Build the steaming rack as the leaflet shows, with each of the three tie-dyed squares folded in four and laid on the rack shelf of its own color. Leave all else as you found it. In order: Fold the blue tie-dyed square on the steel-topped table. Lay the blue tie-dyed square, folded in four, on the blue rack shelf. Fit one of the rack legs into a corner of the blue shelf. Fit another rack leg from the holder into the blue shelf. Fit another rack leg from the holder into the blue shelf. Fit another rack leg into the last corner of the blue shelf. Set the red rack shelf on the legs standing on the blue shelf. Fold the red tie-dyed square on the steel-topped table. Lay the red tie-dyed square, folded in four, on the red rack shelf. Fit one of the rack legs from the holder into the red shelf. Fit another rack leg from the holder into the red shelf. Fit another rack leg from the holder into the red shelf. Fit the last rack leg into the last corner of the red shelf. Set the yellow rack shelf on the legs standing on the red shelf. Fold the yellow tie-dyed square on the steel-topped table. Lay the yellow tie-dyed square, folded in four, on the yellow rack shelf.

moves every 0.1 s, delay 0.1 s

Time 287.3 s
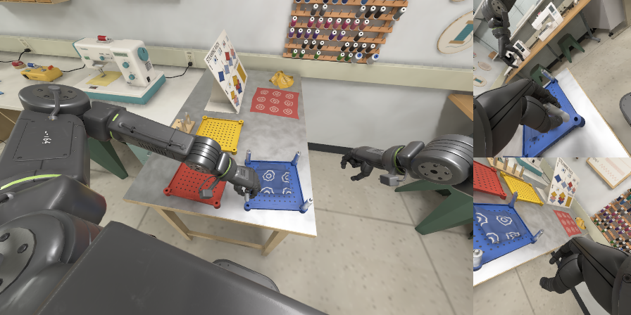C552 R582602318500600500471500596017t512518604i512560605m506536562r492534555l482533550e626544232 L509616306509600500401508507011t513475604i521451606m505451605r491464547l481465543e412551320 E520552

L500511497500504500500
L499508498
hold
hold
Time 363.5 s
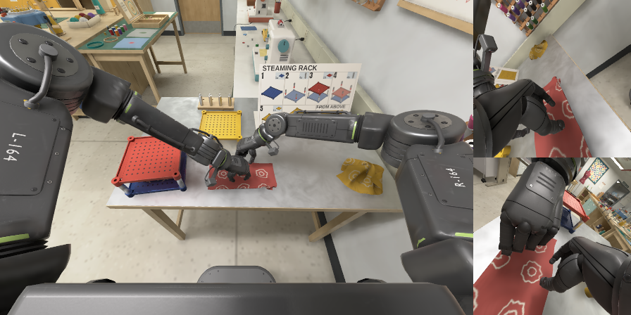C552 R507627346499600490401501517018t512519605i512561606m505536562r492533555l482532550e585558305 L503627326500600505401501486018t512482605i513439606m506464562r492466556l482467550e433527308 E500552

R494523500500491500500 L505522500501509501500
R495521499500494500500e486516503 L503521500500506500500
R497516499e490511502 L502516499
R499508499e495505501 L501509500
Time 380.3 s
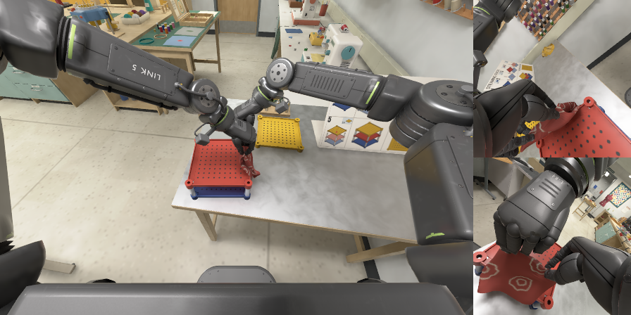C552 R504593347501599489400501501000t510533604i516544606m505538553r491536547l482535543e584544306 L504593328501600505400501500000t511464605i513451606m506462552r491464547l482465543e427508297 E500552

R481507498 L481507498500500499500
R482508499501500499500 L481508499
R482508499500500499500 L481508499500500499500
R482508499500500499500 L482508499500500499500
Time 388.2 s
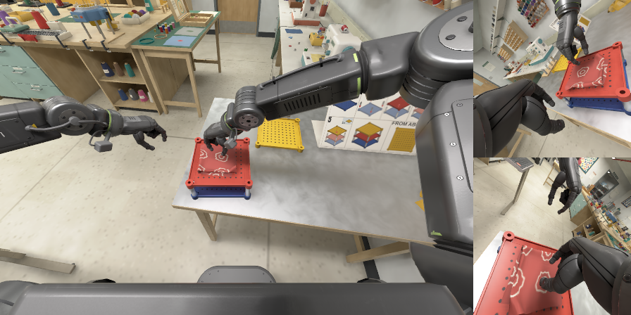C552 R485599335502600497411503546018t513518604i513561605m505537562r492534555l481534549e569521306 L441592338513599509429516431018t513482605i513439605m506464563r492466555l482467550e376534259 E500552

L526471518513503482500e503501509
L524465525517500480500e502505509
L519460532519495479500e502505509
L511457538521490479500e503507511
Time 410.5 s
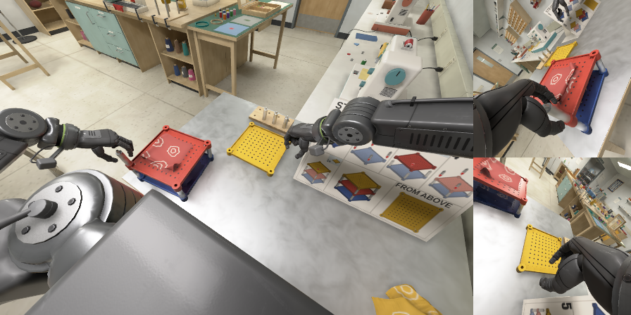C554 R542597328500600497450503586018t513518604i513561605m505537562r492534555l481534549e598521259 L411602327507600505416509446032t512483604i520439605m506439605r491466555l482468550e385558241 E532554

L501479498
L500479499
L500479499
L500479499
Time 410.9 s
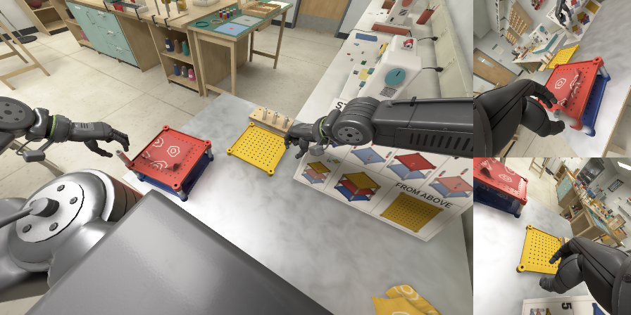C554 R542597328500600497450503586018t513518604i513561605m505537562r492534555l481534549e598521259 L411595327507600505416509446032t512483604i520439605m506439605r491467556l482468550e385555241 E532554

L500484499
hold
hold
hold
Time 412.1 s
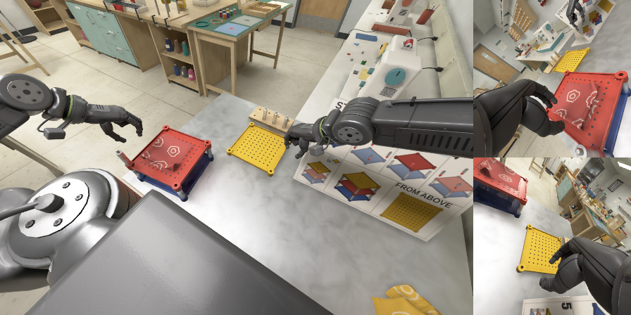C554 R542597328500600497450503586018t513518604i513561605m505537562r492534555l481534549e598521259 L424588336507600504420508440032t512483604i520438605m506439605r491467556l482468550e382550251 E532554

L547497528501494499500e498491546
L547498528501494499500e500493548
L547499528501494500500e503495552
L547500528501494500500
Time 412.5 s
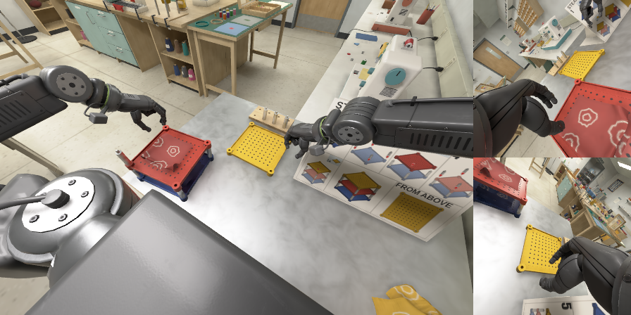C554 R542597328500600497450503586018t513518604i513561605m505537562r492534555l481534549e598521258 L440587346507600505425508435032t512483604i520438605m506438605r491467556l482468550e381546266 E532554

L547502529501494500500
L547503529501495499500
L547505528501495499500
L546506528501495500500
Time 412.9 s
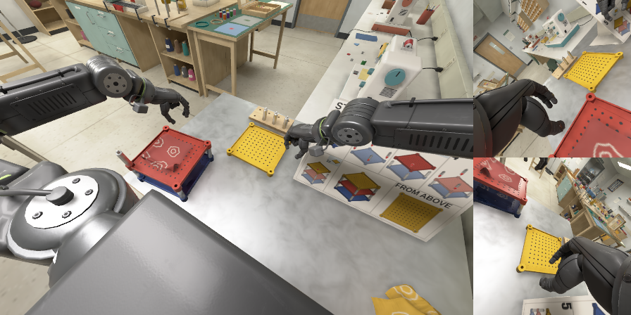C554 R542598328500600497450503586018t513518604i513561605m505537562r492534555l481534549e598521258 L456588356506600505429508430032t512483604i520438605m506438605r491467556l482468550e384545285 E532554

L546507528501495500500
L546508529501495500500
L547509529501494500500
L546510529501494500500
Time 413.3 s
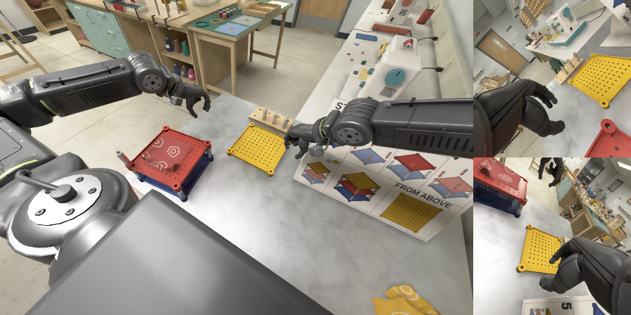C554 R542598328500600497450503586018t513518604i513561605m505537562r492534555l481534549e598521258 L471591366506600505433508426032t512483604i520438605m506438605r491467556l482468550e392548303 E532554

L546511528502494500500
L546511528502495500500
L546512528501495500500
L546512528501495500500
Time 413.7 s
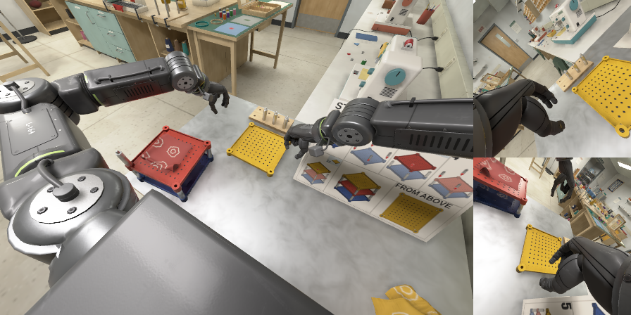C554 R542598328500600497450503586018t513518604i513561605m505537562r492534555l481534549e598520258 L487595376505600506438508422032t512483604i520438605m506438605r491467556l482468550e404552319 E532554

L545513528501494500500
L545513528501494500500e547508529
L544513528501494500500e549508526
L545513528502495500500
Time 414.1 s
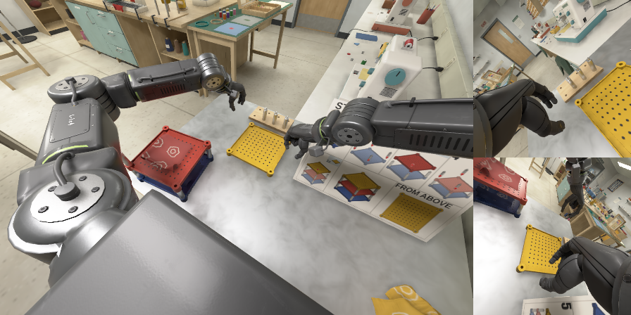C554 R542598328500600497450503586018t513518604i513561605m505537562r492534555l481534549e598520258 L502600386505600506443508418032t512483604i520438605m506438605r491467556l482468550e419556330 E532554

L546514529502495500500
L549515530501495500500
L550516531501495500500
L548518530501496500500
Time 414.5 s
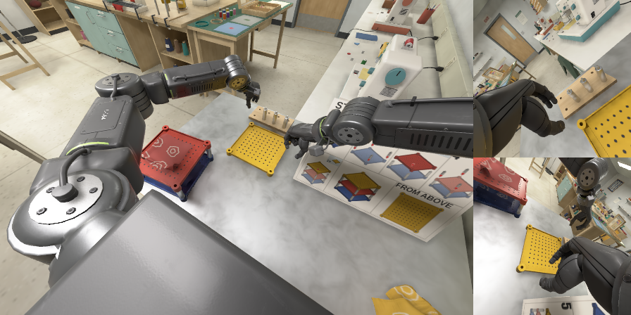C554 R542597328500600497450503586018t513518604i513561605m505537562r492534555l481534549e598520258 L518605397505600506447508415032t512483604i520438605m506438605r491467556l482468550e437559337 E532554

L538522523502496500500
L525527515
L513534507502498500500e527514498
L504538503e517514497
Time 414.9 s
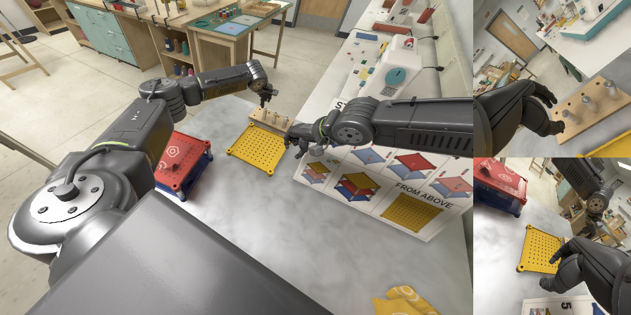C554 R541597328500600497450503586018t513518604i513561605m505537562r492534555l481534549e597520258 L531612405505600506451508413032t512483604i520438605m506438605r491467556l482468550e455563339 E532554

L500535501e512514497
L500527499
L500515499
hold
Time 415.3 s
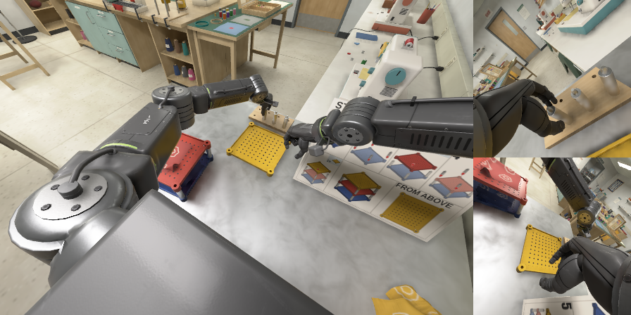C554 R542597328500600497450503586018t513518604i513561605m505537562r492534555l481534549e597520258 L533624406505600507452508413032t512483604i520438605m506438605r491467556l482468550e460568338 E532554

hold
hold
Lt500498500i500503500m500503500
Lt500495500i500505500m500505500
hold
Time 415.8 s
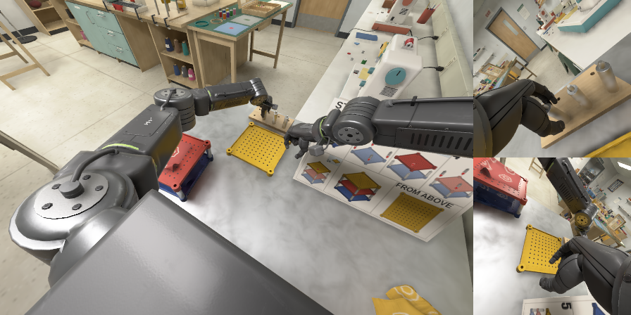C554 R542597328500600497450503586018t513518604i513561605m505537562r492534555l481534549e598520258 L533626407505600508452509413031t512483604i520439605m506439605r491467556l482468550e460568338 E532554

Lt500496500i500505500m500505500
Lt500496500i500505500m500505500
Li500505500m500505500
Lt500496500i500505500m500505500
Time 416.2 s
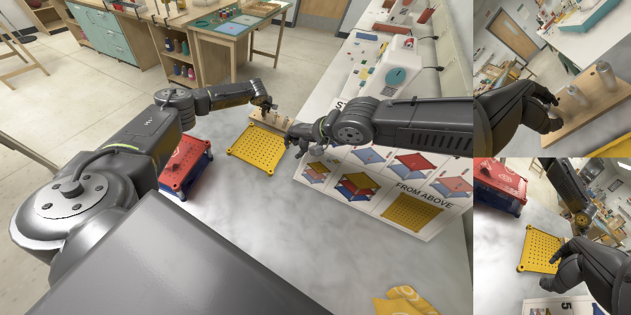C554 R542597328500600497450503586018t513518604i513561605m505537562r492534555l481534549e597520258 L533626407505600508452509413020t513478604i520445605m506445605r491467556l482468550e460568338 E532554

Lt500496500i500505500m500505500
Lt500498500i500505500m500505500
Lt500501500m499500500
Lt501494499i499502499m499502499r500500499
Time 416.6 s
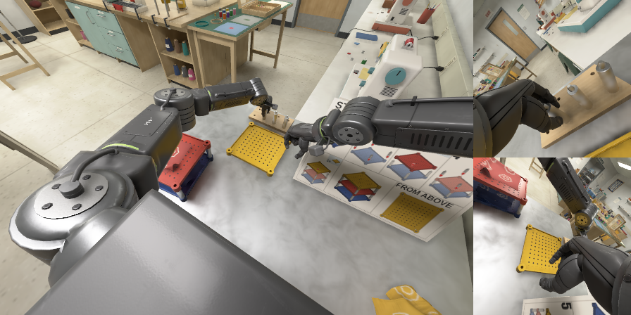C554 R542597328500600497450503586018t513518604i513561605m505537562r492534555l481534549e597520258 L533626407505600508452509413013t512476605i520451606m506450606r491467556l482468550e460568338 E532554

Lt501489497i499503499m499504498r500500498l500500498
Li499502499m500504498r500500497l501500498
Lt501492498i500503499
Li499504498r500500498l501499498
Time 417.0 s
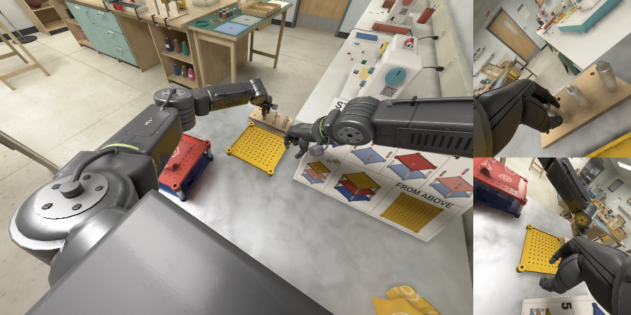C554 R542597328500600497450503586018t513518604i513561605m505537562r492534555l481534549e597520258 L533626407504600508452509413012t513474604i520450606m505450606r491467554l482468549e460568338 E532554

Lr500500498
Lr500500498l500500498
hold
Lr500499498l500499498
Ll500499499
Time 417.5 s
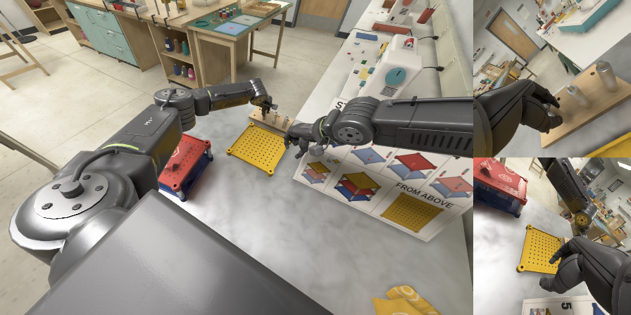C554 R542597328500600497450503586018t513518604i513561605m505537562r492534555l481534549e597520258 L533626407504600507452509413012t513475604i520450605m505450605r492466550l482466545e460568338 E532554

Lt500492498m500504498l500499499
Lr500499499l500499499
hold
Li500505499r500499499
Lt501491498m500505499r500499499
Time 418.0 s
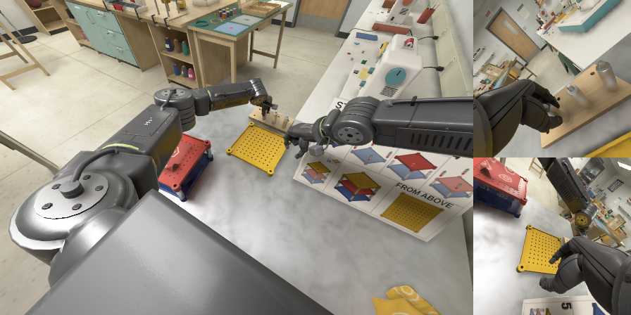C554 R542597328500600497450503586018t513518604i513561605m505537562r492534555l481534549e597520258 L533626407504600507452509413012t512475604i520451605m505450605r492465549l482465544e460568338 E532554

hold
hold
L499493498m499505498r500500499l500500499
L499485498t501490497
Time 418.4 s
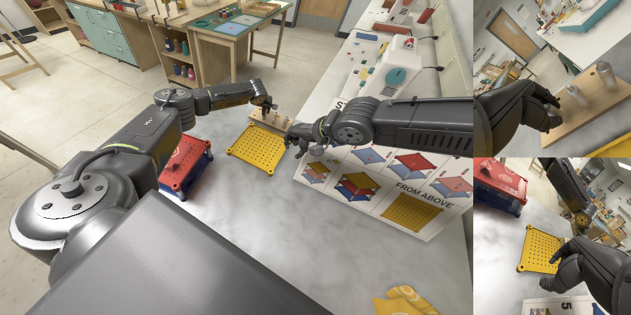C554 R542597328500600497450503586018t513518604i513561605m505537562r492534555l481534549e597520258 L533625406504600508452509413011t512475605i521451605m505451606r492464548l482465544e460568338 E532554

L499470498
L498459498r500499499
L495453496500501500500
L491453494500504500500
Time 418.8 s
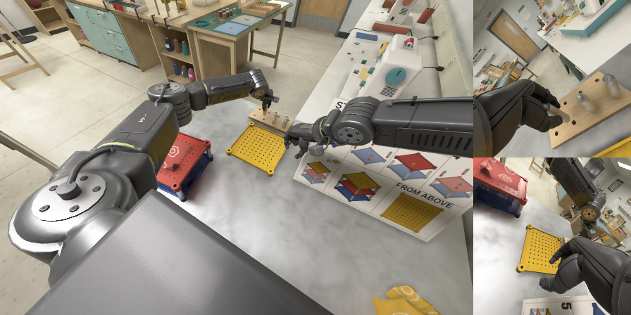C554 R542597328500600497450503586018t513518604i513561605m505537562r492534555l481534549e597520258 L532616406505600508452509413011t512474604i521451605m505451606r492464547l482465543e458565339 E532554

L484460489500509500500
L477466484500514500500
L468472477500518500500e454487495
L461475471499519500500e448487491
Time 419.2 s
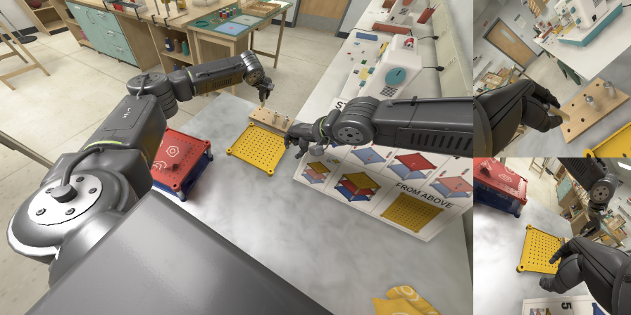C554 R542597328500600497450503586018t513518604i513561605m505537562r492534555l481534549e597520258 L527603403505600508443509419011t512474604i521451605m505451606r492463547l482465543e449560339 E532554

L455479464499520500500
L451481460499520501500
L449484458499520501500
L450486457499520500500
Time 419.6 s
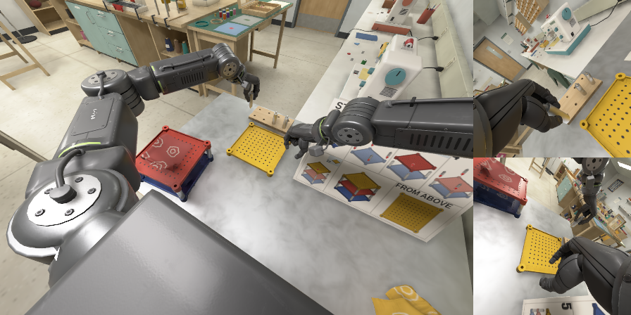C554 R542598328500600497450503586018t513518604i513561605m505537562r492534555l481534549e598520258 L512596391507600507426509434011t512474604i521451605m505451606r492463547l482465543e430556335 E532554

L454490458499520500500
L458492460499520500500
L462494462499521500500
L466495463499521500500
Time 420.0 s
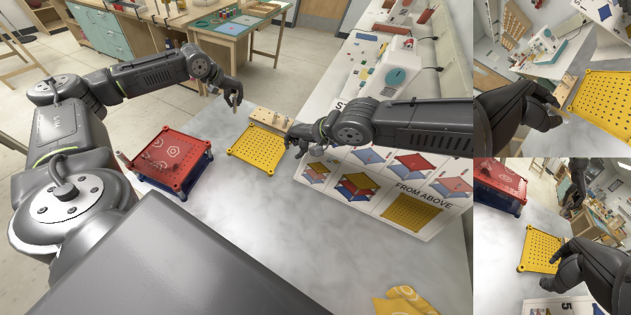C554 R542598328500600497450503586018t513518604i513561605m505537562r492534555l481534549e598520258 L496593378508600505412509453011t512474604i521451605m505451606r492463547l482465543e412554325 E532554

L468496463499521500500
L470496463499521501500
L471497462499521501500
L473497462499521500500
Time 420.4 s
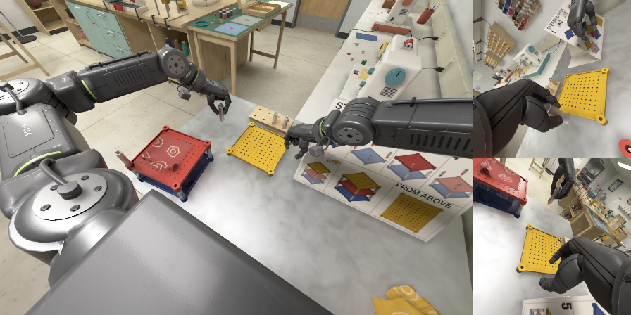C554 R542598328500600497450503586018t513518604i513561605m505537562r492534555l481534549e598520258 L484591364508600503403509478011t512474604i521451605m505451606r492463547l482465543e399550314 E532554

L474497461499521500500
L474497461499521500500
L475497460499521500500
L475498459499521500500e486495478
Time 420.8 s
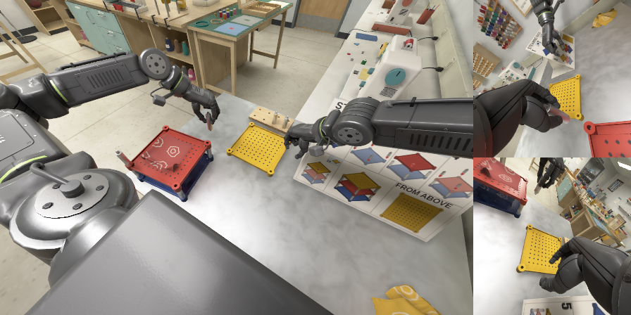C554 R542598328500600497450503586018t513518604i513561605m505537562r492534555l481534549e598520258 L475590351509600501400509503011t512474604i521451605m505451606r492463547l482465543e393547305 E532554

L476498459499521500500t502491497i498505498m500506497e487497477
L477498458499521500500
L477499457499521500500
L477499455499521501500
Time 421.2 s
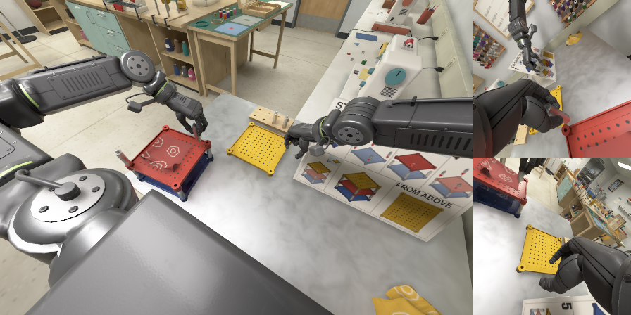C554 R542597328500600497450503586018t513518604i513561605m505537562r492534555l481534549e598520258 L468590339509600499403509524011t513475604i520451605m505451605r492463547l482465543e389546298 E532554

L476501451499519501500
L476502447499516501500
L476506442499514500500
L477509442499512500500t500490498m501504498e489494452
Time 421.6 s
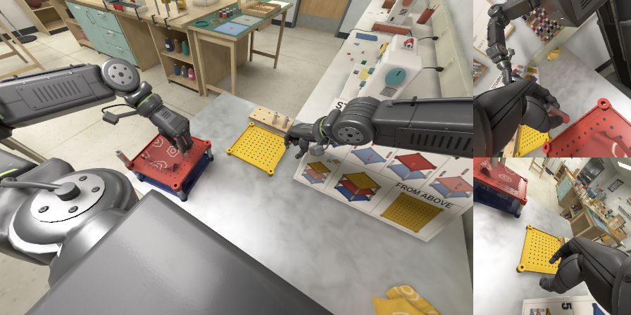C554 R542597328500600497450503586018t513518604i513561605m505537562r492534555l481534549e598520258 L460590323508600497410508543011t514475604i520451605m505451605r492463547l482465543e385543287 E532554

L482513452499511500500
L488516467499509500500
L494518482
L498517492
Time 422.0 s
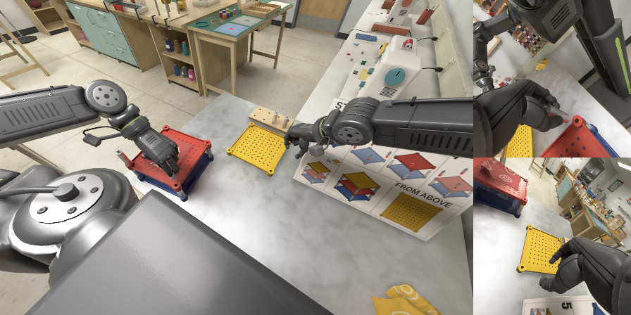C554 R542597328500600497450503586018t513518604i513561605m505537562r492534555l481534549e598521259 L454595308508600496416509554011t513475605i520451605m506451605r492463547l482465543e382542274 E532554

L500512497
hold
hold
hold
